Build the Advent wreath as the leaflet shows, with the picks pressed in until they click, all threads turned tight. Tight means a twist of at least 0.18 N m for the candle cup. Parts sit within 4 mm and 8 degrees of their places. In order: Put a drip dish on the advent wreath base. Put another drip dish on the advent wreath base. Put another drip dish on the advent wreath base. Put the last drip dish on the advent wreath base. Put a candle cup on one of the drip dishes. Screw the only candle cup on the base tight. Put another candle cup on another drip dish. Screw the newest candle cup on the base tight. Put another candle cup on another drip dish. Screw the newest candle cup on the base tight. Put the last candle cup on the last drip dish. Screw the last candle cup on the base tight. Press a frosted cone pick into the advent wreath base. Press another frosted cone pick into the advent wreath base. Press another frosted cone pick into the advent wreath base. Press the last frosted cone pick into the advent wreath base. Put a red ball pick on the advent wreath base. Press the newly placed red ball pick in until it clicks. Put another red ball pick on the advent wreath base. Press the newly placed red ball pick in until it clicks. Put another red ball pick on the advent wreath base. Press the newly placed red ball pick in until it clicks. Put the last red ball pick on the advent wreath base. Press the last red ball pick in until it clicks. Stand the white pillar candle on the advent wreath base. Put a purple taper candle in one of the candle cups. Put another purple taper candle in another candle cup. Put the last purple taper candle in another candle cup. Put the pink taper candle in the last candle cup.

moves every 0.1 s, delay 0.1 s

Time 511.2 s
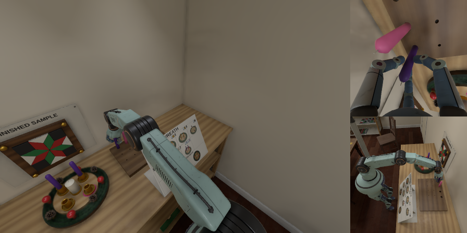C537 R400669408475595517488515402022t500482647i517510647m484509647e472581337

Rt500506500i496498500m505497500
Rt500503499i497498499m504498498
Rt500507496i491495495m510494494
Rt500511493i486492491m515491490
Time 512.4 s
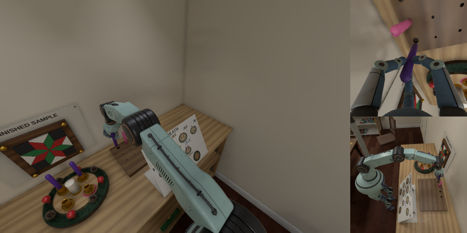C537 R399652402476595519484515402015t500486646i515508646m487508646e473567331

R494471447498516499500
R493481442498517499500
R492486439498518499500
R490489438498518499500
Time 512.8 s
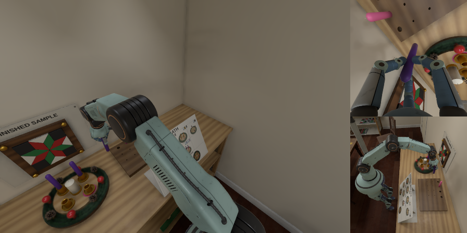C537 R397642382480596522463513408015t500486646i515508646m487508646e474552320

R486490438498519499500
R483490439498519499500
R479489440498519499500
R476490443498518499500
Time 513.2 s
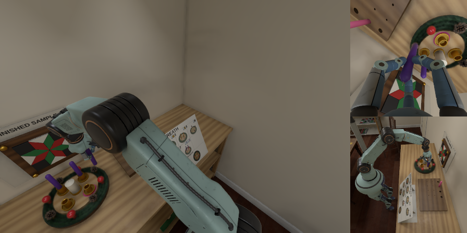C537 R390637352489596525437512424015t500486646i515508646m487508646e470543302

R473491444498518499500
R470492445498518499500
R470498447498517499500i484493492m514490492
R471507449499516499500
